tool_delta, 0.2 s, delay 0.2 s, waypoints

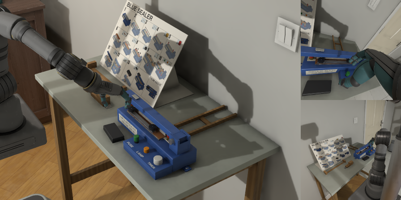R -112 855 1317, 10 95 30, 99 -7 -11, 54, tips 13 6 104, 18 72 106, 3 73 105. Base. Camera 1018, 0 54 84, 100 0 0

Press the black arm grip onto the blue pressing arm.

R527475559507483466501t500499500i500500500m500500500 B501501500
